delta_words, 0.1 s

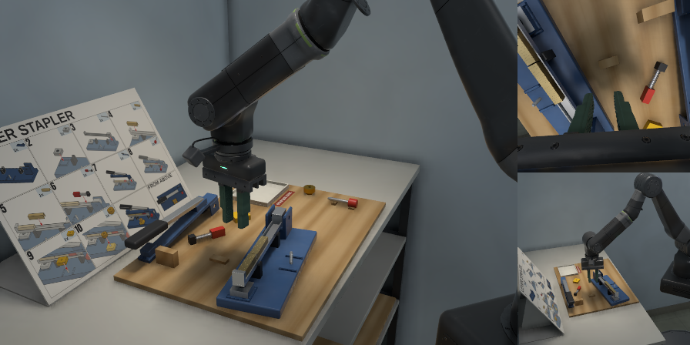R -48 420 813, 0 100 0, -77 0 63, 26. Base. Camera 1349, -1 38 93, 100 1 0

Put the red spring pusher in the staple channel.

R left 26 down 14 away 41 cw 13 B500500500
